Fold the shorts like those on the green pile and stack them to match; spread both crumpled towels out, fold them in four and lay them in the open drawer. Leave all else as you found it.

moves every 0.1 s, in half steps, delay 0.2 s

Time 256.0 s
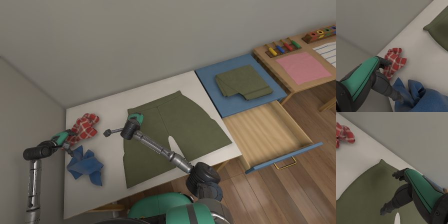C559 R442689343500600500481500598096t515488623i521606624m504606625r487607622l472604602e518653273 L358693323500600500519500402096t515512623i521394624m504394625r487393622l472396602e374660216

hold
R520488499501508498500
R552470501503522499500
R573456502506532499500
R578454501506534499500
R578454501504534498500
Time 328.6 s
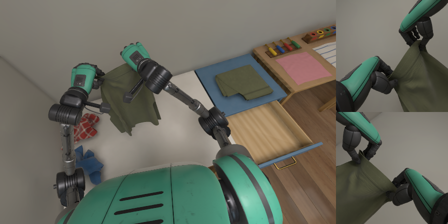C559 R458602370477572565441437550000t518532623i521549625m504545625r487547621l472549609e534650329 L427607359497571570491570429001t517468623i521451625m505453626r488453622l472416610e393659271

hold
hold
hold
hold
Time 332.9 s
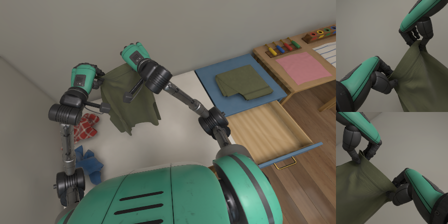C559 R458602370477572565441437550000t518532623i521549625m504545625r487547621l472549609e534650329 L427607359497571570491570429001t517468623i521451625m505453626r488453622l472416610e393659271

B472476501
B467471501
B464468502
B464469502
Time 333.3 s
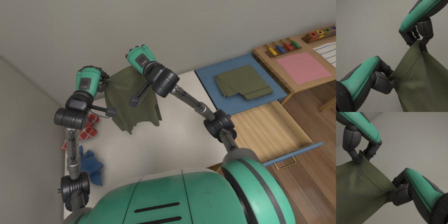C559 R465602366477573565440437550000t518532623i521549625m504545625r487547621l472549609e542650324 L434607355498571570491570429001t517468623i521451625m505453626r488453622l472416610e402659266

B466471502
B472476502
B479482502
B488489501
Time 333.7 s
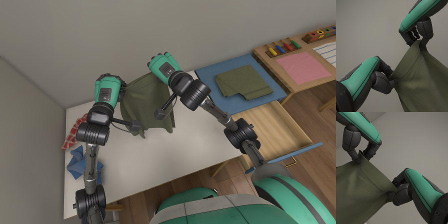C559 R484602354477572565441436549000t518532623i521549625m504545625r487547621l472549609e559650314 L453606343497571570491570429001t517468623i521451625m505453626r488453622l472416610e419659255

B496495500
B500495500
B500490500
B500482500
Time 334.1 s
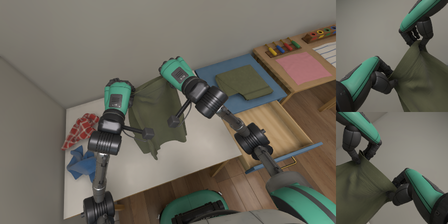C559 R491601350476572565440436549000t518532623i521549625m504545625r487547621l472549609e566650310 L460606338496571571491570429001t517468623i521451625m505453626r488453622l472416610e426659251

B500475500
B500469500
B499464500
B500458500
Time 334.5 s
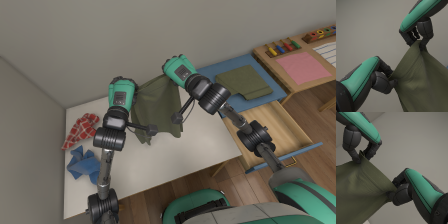C559 R495602352477572565440437549000t518532623i521549625m504545625r487547621l472549609e572650312 L464607341497571570492570429001t517468623i521451625m505453626r488453622l472416610e432659253

B500454501
B500450501
B500446500
B500442500
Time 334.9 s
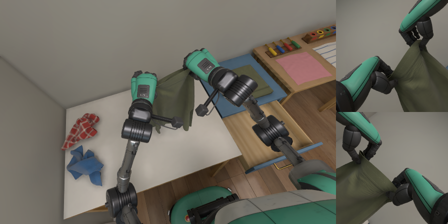C559 R512602358477572565440437549000t518532623i521549625m504545625r487547621l472549609e589650318 L481607347497571570492570429001t517468623i521451625m505453626r488453622l472416610e449659258

B500439501
B500437501
B500437500
B500437500
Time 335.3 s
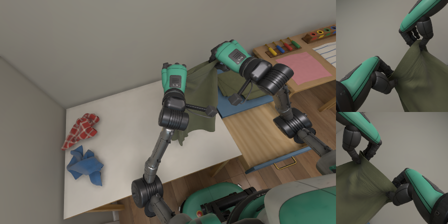C559 R535602366476572565440437549000t518532623i521549625m504545625r487547621l472549609e612650326 L504607354497571570492570429001t517468623i521451625m505453626r488453622l472416610e472659266

B500437501
B500437501
B500439501
B500441500
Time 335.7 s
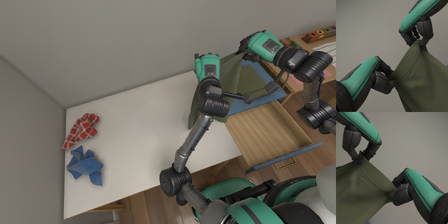C559 R561602375476572565440437549000t518532623i521549625m504545625r487547621l472549609e638650334 L530607363496571570492570429001t517468623i521451625m505454626r488453622l472416610e498659275

B500444500
B500448500
L497498498 B500452501
B500457501
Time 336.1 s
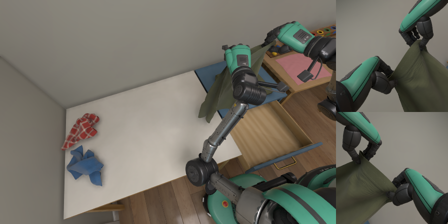C559 R585602383476572565440437549000t518532623i521549625m504545625r487547621l472549609e662650343 L554607372496571570492570429001t517468623i521451625m505454626r488453622l472416610e522659283

B500462500
B500468500
B500474500
B500480500
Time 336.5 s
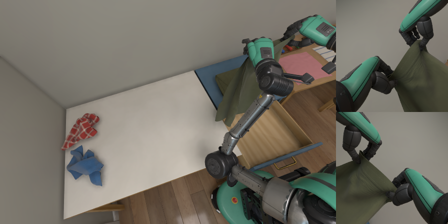C559 R603602389476572565440437549000t518532623i521549625m504545625r487547621l472549609e679650349 L572607378496571570492570429001t517468623i521451625m505454626r488453622l472416610e539659289

B500486500
B500493500
hold
B501499500
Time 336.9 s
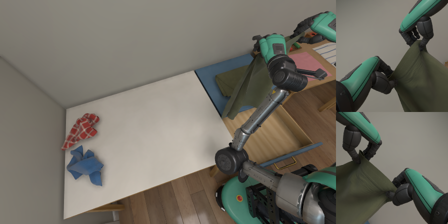C559 R612602392476572565440437549000t518532623i521549625m504545625r487547621l472549609e688650352 L581607381496571570492570429001t517468623i521451625m505454626r488453622l472416610e548659292

B502497500
B502495500
B502494500
B503493500
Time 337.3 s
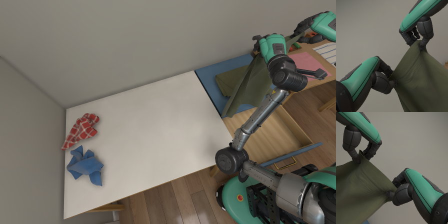C559 R611602392476572565440437549000t518532623i521549625m504545625r487547621l472549609e689650353 L580607381496571570492570429001t517468623i521451625m505454626r488453622l472416610e549659293

B503492500
B504492500
B504492500
B504491500
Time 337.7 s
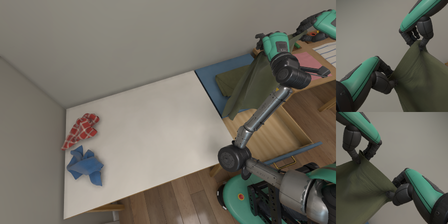C559 R614602394476572565440437549000t518532623i521549625m504545625r487547621l472549609e691650355 L584607383496571570492570429001t518468623i521451625m505454626r488453622l472416610e551659295

B504490500
B504490500
B504491500
B504491500
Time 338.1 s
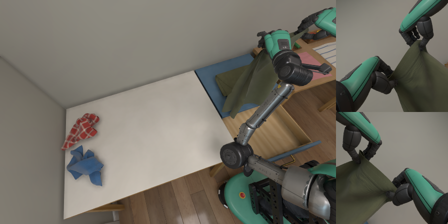C559 R617602397476572565440437549000t518532623i521549625m504545625r487547621l472549609e694650358 L586607386496571570492570429001t517468623i521451625m505454626r488453622l472416610e554659297

B504492500
B503493500
B503494500
B502495500
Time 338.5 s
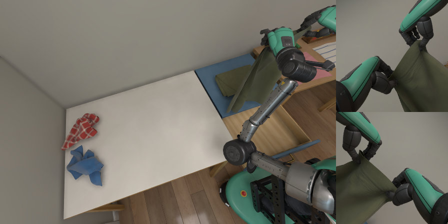C559 R620602400476572565440437549000t518532623i521549625m504545625r487547621l472549609e697650360 L590607389496571570492570429001t517468623i521451625m505454626r488453622l472416610e557659300

B502496500
hold
hold
B500499500
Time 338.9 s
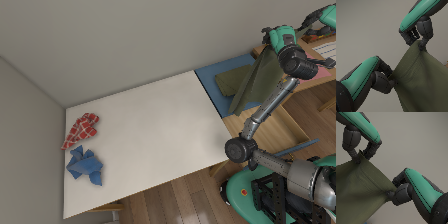C559 R622602402476572565440437549000t518532623i521549625m504545625r487547621l472549609e699650362 L591607390496571570492570429001t517468623i521451625m505454626r488453622l472416610e559659302

B501497500
B502495500
B503493500
B503492500
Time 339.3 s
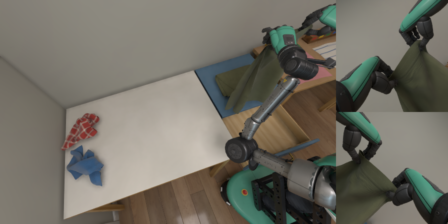C559 R622602402476572565440437549000t518532623i521549625m504545625r487547621l472549609e700650363 L592607391496571570492570429001t517468623i521451625m505454626r488453622l472416610e560659302

B504491500
B504491500
B504491500
B503492500
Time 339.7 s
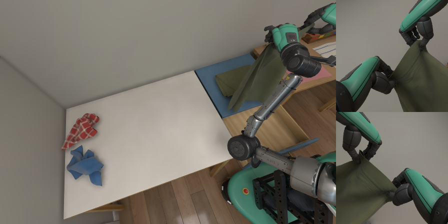C559 R625602405476572565440437549000t518532623i521549625m504545625r487547621l472549609e702650365 L595607393496571570492570429001t517468623i521451625m505454626r488453622l472416610e562659305

B503493500
B503495500
B502496500
hold
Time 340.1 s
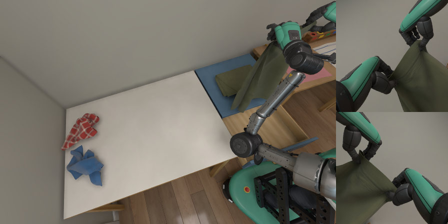C559 R628602407476572565440437549000t518532623i521549625m504545625r487547621l472549609e705650367 L597607396496571570492570429001t517468623i521451625m505454626r488453622l472416610e565659307

hold
hold
hold
hold
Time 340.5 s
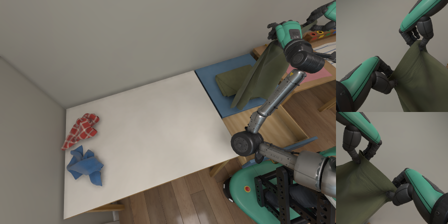C559 R629602408476572565440437549000t518532623i521549625m504545625r487547621l472549609e706650368 L598607397496571570492570429001t517468623i521451625m505454626r488453622l472416610e566659308

hold
hold
hold
hold
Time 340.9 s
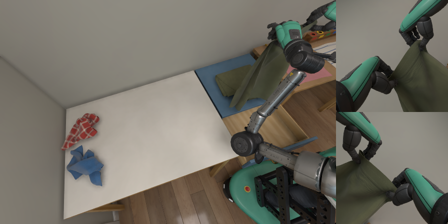C559 R629602408476572565440437549000t518532623i521549625m504545625r487547621l472549609e706650368 L598607397496571570492570429001t517468623i521451625m505454626r488453622l472416610e566659308

hold
hold
hold
hold
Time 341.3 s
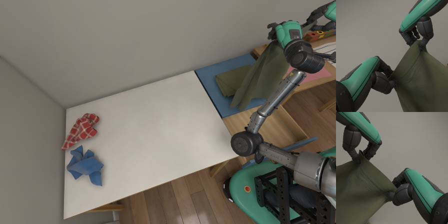C559 R629602408476572565440437549000t518532623i521549625m504545625r487547621l472549609e706650368 L598607397496571570492570429001t517468623i521451625m505454626r488453622l472416610e566659308

hold
hold
hold
hold
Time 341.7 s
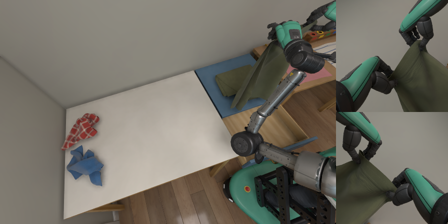C559 R629602408476572565440437549000t518532623i521549625m504545625r487547621l472549609e706650368 L598607397496571570492570429001t517468623i521451625m505454626r488453622l472416610e566659308

hold
hold
hold
hold
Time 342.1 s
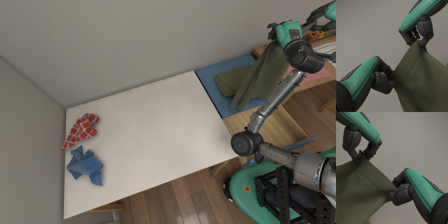C559 R629602408476572565440437549000t518532623i521549625m504545625r487547621l472549609e706650368 L598607397496571570492570429001t517468623i521451625m505454626r488453622l472416610e566659308

hold
hold
hold
hold
hold
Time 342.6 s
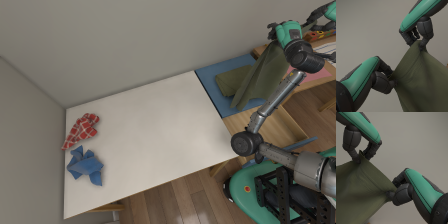C559 R629602408476572565440437549000t518532623i521549625m504545625r487547621l472549609e706650368 L598607397496571570492570429001t517468623i521451625m505454626r488453622l472416610e566659308

hold
hold
hold
hold
hold
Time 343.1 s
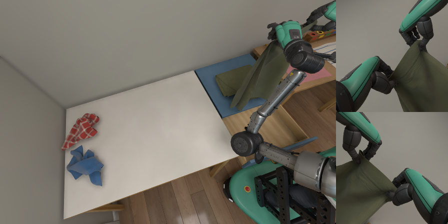C559 R629602408476572565440437549000t518532623i521549625m504545625r487547621l472549609e706650368 L598607397496571570492570429001t518468623i521451625m505454626r488453622l472416610e566659308

hold
hold
hold
hold
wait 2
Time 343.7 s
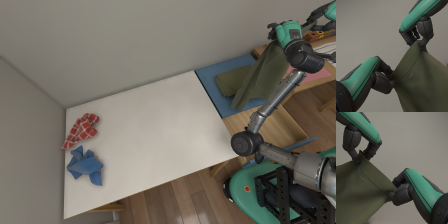C559 R629602408476572565440437549000t518532623i521549625m504545625r487547621l472549609e706650368 L598607397496571570492570429001t518468623i521451625m505454626r488453622l472416610e566659308

hold
hold
hold
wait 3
R504498512 L503498514
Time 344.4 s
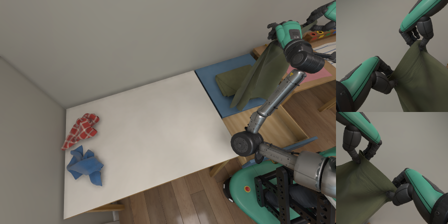C559 R629602408476572565440437549000t518532623i521549625m504545625r487547621l472549609e706650368 L598607397496571570492570429001t518468623i521451625m505454626r488453622l472416610e566659308

R505496525499502502500 L503496528499502502500
R507496533 L505494537498504503500
R507496533501504503500 L505494537
R505498532501504503500 L504496534501502503500
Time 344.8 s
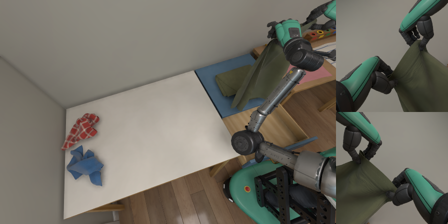C559 R630602411476573565440437549000t518532623i521549625m504545625r487547621l472549609e706650368 L598606400496571570491570429001t518468623i521451625m505454626r488453622l472416610e567658310

R504498531501502503500 L502496533501502503500
R503508535501502503500 L500506536501502503500
R501520539501500503500 L498516539502500504500
R497528541501500506500 L497522541502500504500
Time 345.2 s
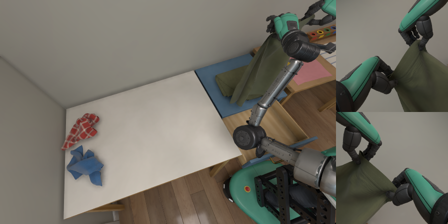C559 R631601418476572565443436551000t518532623i521549625m504545625r487547621l472549609e707649369 L599606407496572569488569428001t518468623i521451625m505454626r488453622l472416610e568655314

R497528541501500506500 L498522539502500504500
R501526539501500506500 L501522539501500506500
R506526538501500506500 L504522538501500506500
R507528536501500506500 L506522538501500506500
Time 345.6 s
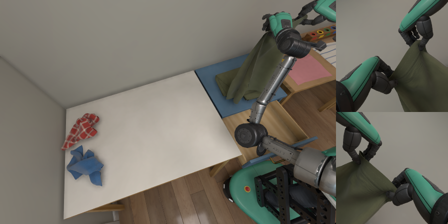C559 R630607427474571565445434551000t518532623i521549625m504545625r487547621l472549609e709653367 L599610416494571570486569429001t518468623i521451625m505454626r488453622l472416610e570655315

R507528536501500506500 L507520536
R506528538 L505522537499500504500
R506528538499500504500 L505522537501500506500
R501528534 L500524533
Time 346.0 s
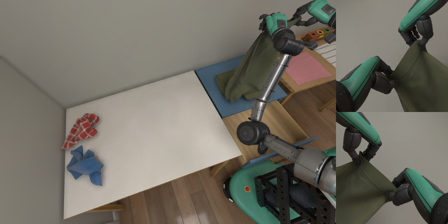C559 R631613435471570565447432550000t518532623i521549625m504545625r487547621l472549609e711656366 L600615425492571570484568429001t518468623i521451625m505454626r488453622l472416610e573655317

R496528528502500501500 L495526530
R492528526503500502500 L491528528502498501500
R491528528 L491528525
R491530528502500501500 L492528526503500502500
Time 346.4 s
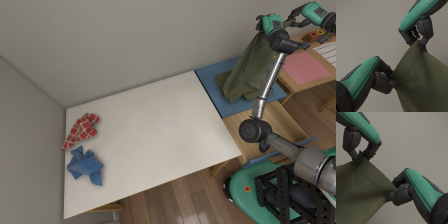C559 R632619443470570565448431550000t518532623i521549625m504545625r487547621l472549609e712658365 L600621432490570570482568429001t518468623i521451625m505454626r488453622l472416610e575655319

R492530526502500501500 L492530526
R492530526502500501500 L491530528
R494528527503500502500 L491528528502500501500
R494528527 L491528528
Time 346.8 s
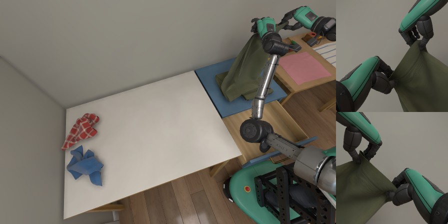C559 R630626449469568566449429549000t518532623i521549625m504545625r487547621l472549609e712659364 L598627438489569571481569430001t518468623i521451625m505454626r488453622l472416610e577656319

R492530526 L492530526502500501500
R492530526503500499500 L492530526
R492532523 L492532523503500499500
R493534522502500501500 L493534522504500501500
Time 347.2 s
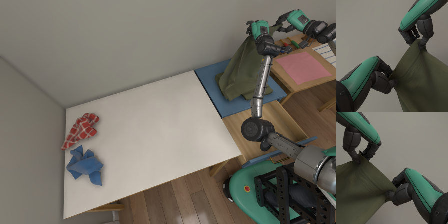C559 R628632455469567567450428548000t518532623i521549625m504545625r487547621l472549609e711660363 L597634445489569572481569431001t518468623i521451625m505454626r488453622l472416610e579656320

R493534522502500501500 L493534522
R493534522502500501500 L492534523
R492532523503500502500 L492532523502498501500
R492534523 L490534522
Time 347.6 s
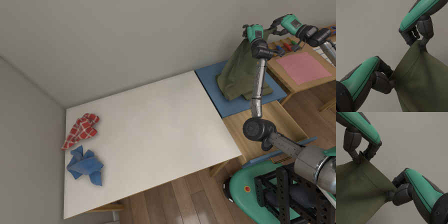C559 R626639461468566568450428547000t518532623i521550625m504545625r487547621l472549609e709661363 L595641450489567573480571432001t518468623i521451625m505454626r488453622l472416610e580657321

R492534523 L490534522502500501500
R493532522503500499500 L492532523503500502500
R493532522 L493532522
R492536519502500501500 L495538518
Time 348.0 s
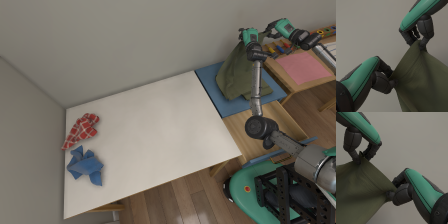C559 R625647466468565569450427546000t518532623i521550625m504545625r487547621l472549609e707660363 L593649455488567574480571432001t518468623i521451625m505454626r488453622l472416610e583656323

R495540516 L495542516
R495544516 L493542514
R495542516 L493542517
R495542516 L496544517501500498500
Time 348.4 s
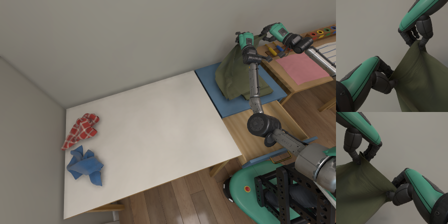C559 R623655470468564569451426546000t518532623i521550625m504545625r487547621l472549609e704660363 L592657460487566574480572433001t518468623i521450625m505454626r488453622l472416610e585655325

R497540515 L496540514
R499524509 L496524509
hold
hold
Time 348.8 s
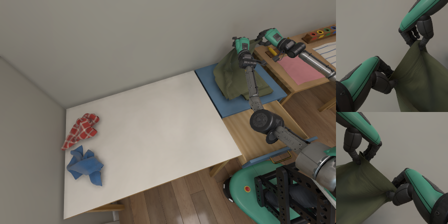C559 R622665474468564569451426546000t518532623i521550625m504545625r487547621l472549609e701658363 L590666463488566575480572433001t518468623i521450625m505454626r488453622l472416610e588653327

hold
hold
hold
L501500498
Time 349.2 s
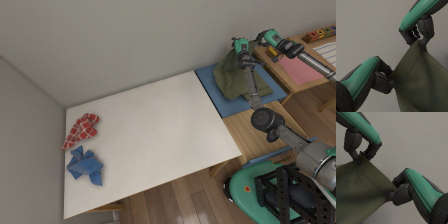C559 R622665474468564570451426546000t518532623i521550625m504545625r487547621l472549609e700658363 L590667464488565575480572434001t518468623i521450625m505454626r488453622l472416610e588652328

L501500498
hold
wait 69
R495482497497500501500 L493482496497500501500
R490466493494500501500 L486464493494500501500
